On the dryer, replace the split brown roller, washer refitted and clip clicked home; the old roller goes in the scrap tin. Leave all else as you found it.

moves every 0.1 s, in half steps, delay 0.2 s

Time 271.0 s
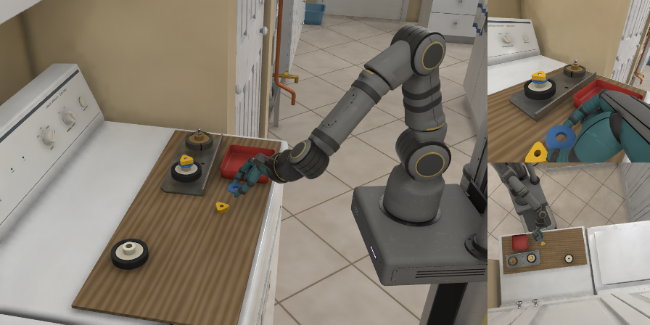C533 R498676499435576491486500599018t513518604i513560606m506537554e586595509

hold
hold
R485506498
R470514497502500499500
R459522496504500499500
R457524497
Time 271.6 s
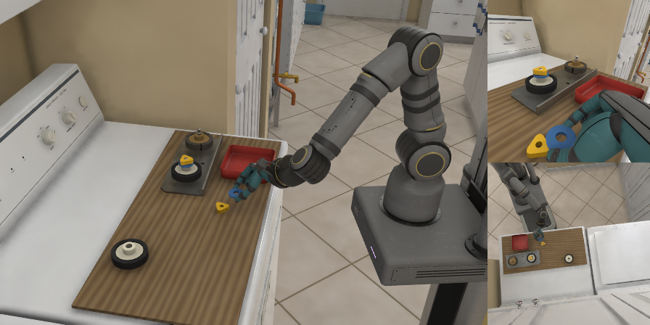C533 R497678498435576491486500599018t513518604i513560606m506537554e584595509

R466524498503498501500
R477522499
R487522500
R494520500
R498516501
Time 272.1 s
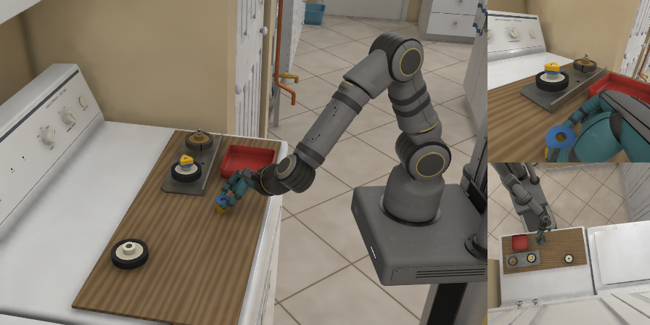C533 R490683497435576492485498599018t513518604i513560606m506537554e575599508

hold
hold
hold
hold
R498498501t500503500i500496499
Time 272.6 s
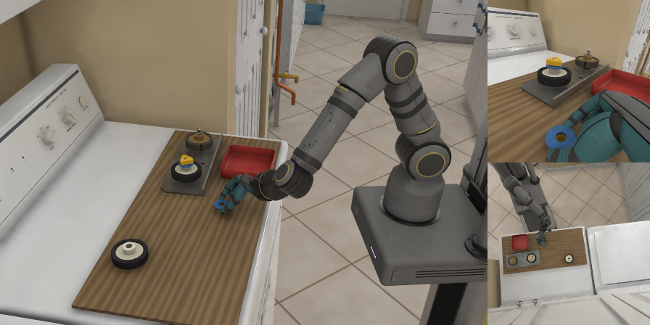C533 R489685497435576492485498599018t513518604i513560606m506537554e574599508

Rt499500500i500499500
R499496503t500499500i500501500
R501494502t500499500i500502500
R501476502t500498500i500503500
R500454500t500497500i500503500
R499434503t500492500i500509500m500499503
